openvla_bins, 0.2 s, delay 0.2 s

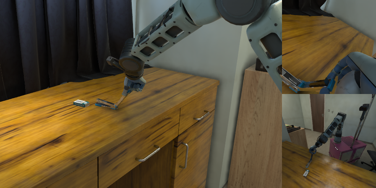R -50 2 1139, -31 85 43, 38 -30 87, 7, tips 15 24 91, 15 51 92, 5 37 54, -8 34 49, -18 33 44. Camera 443, 4 -94 -33

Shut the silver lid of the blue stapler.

121 123 130 117 138 104 0 128 128 128 128 128 128 128 128 128 128 128 128 128 128 128
